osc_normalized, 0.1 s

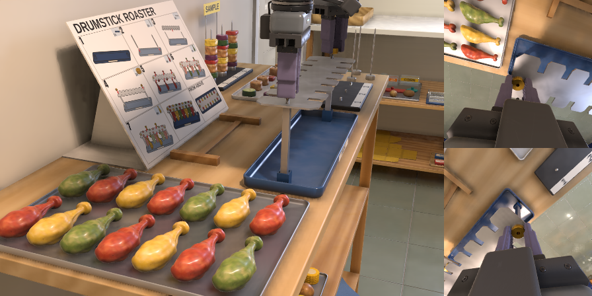R 282 -196 180, 0 0 -100, -57 -82 0, 25. L 284 193 179, 0 0 -100, 8 -100 0, 23. Base. Camera 83 1008 397, 34 -87 -36, -93 -36 0

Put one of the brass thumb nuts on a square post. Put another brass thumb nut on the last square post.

[0.000, 0.000, -0.014, 0.000, 0.000, 0.000, 1.00, 0.000, 0.000, -0.014, 0.000, 0.000, 0.000, 1.00, 0.000, 0.000, 0.000]
